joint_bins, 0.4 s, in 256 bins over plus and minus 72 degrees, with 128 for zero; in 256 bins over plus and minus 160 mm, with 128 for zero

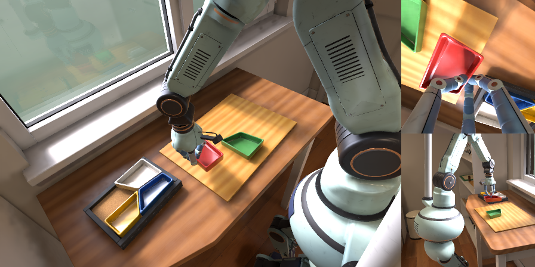R joints -14 18 122 -12 36 -48, 369 76 918, -3 -9 -99, 31 95 -10, 0, tips 0 -10 146, 5 5 145, -5 5 146. Torso joints 274. Base. Camera 68 443 1505, 41 -57 -71, -85 -52 -8

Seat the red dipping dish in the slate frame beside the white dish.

119 148 89 137 150 178 66 128 128 128 128 128 128 128 128 128 128 128 128 128
